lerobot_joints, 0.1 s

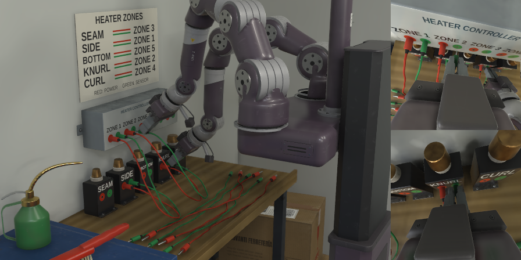R joints -3 60 29 88 1 -42 0, 562 -161 73, 69 3 -72, 5 -100 0, 9. L joints -28 32 27 102 46 -30 -20, 537 24 238, 70 3 -71, 3 -100 -1, 10. Torso joints 874. Base. Camera -485 1351 680, 52 -82 -26, -85 -53 -1
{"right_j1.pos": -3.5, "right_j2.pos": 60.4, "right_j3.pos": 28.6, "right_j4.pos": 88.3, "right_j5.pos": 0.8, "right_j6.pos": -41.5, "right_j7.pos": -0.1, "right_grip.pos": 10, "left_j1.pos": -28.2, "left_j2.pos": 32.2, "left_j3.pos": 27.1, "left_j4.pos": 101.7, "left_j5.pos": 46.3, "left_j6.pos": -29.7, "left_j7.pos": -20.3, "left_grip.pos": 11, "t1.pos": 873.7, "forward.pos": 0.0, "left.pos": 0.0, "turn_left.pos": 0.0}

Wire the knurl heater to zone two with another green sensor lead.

{"right_j1.pos": -3.4, "right_j2.pos": 60.4, "right_j3.pos": 28.6, "right_j4.pos": 88.4, "right_j5.pos": 0.8, "right_j6.pos": -41.6, "right_j7.pos": -0.1, "right_grip.pos": 0, "left_j1.pos": -28.2, "left_j2.pos": 31.9, "left_j3.pos": 27.2, "left_j4.pos": 101.8, "left_j5.pos": 46.0, "left_j6.pos": -29.7, "left_j7.pos": -20.0, "left_grip.pos": 0, "t1.pos": 873.7, "forward.pos": -0.1, "left.pos": 0.0, "turn_left.pos": 0.0}
